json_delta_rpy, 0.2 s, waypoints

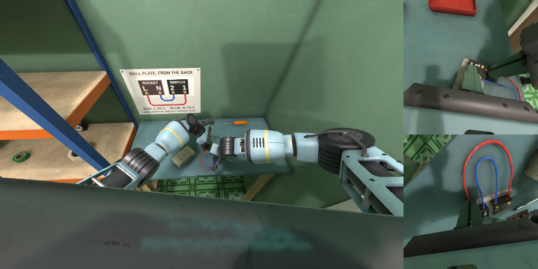R 473 -46 828, 39 9 -92, 21 96 19, 4. L 535 -32 844, -5 -72 -69, -100 7 0, 0. Base. Head 5 49. Camera 84 7 1441, 65 6 -75, 9 -100 0

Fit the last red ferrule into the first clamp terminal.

{"right": {"position": {"x": 4.1, "y": -0.6, "z": 0.0}, "rotation": {"roll": 0.0, "pitch": 0.1, "yaw": -0.1}, "grip": 0.00}, "left": {"position": {"x": -2.2, "y": 1.4, "z": -8.9}, "rotation": {"roll": 0.7, "pitch": 0.5, "yaw": 0.0}}, "base": {"forward": 0.1, "left": -0.2, "turn_left": 0.0}}
